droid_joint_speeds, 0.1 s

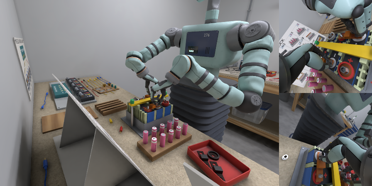R joints 54 27 -49 88 138 -125 -43, 369 -53 122, 0 0 -100, -88 48 0, 3, tips 13 28 105, 13 50 106, 5 37 63. L joints 28 20 -34 117 55 -106 57, 423 51 121, 0 -1 -100, -88 48 0, 4, tips 13 -28 104, 13 -52 105, 6 -37 62. Torso joints 353. Base. Camera 831 476 378, -55 -76 -34, -81 58 2

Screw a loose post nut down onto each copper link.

[-0.29, 0.15, 0.26, 0.33, -0.53, 0.61, 0.46, 0.99, 0.005, 0.035, -0.013, 0.010, -0.034, -0.012, 0.000, 0.000, 0.000, 0.14, 0.30, 0.02, -0.14, 0.63, 0.54, -1.04, 1.00, 0.006, -0.032, -0.017, 0.011, 0.058, -0.015, 0.000, 0.000, -0.010, 0.000, 0.000, 0.000, 0.00]
